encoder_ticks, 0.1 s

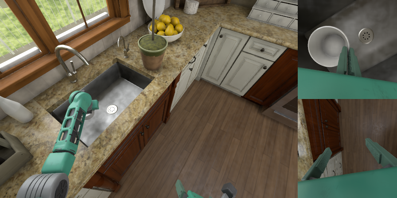R joints -22 -60 68 109 143 113 165, 343 -96 1086, 38 16 -91, 3 -99 -16, 104. L joints 30 14 20 54 15 -79 30, 524 570 859, 25 28 -93, 60 -80 -8, 6. Torso joints 424. Base. Camera 265 32 1637, 52 26 -82, 45 -89 0
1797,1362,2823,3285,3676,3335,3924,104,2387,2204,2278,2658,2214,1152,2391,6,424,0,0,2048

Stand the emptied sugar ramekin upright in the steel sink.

1797,1363,2823,3284,3676,3336,3923,104,2384,2267,2203,2566,2151,1285,2374,0,425,0,0,2048
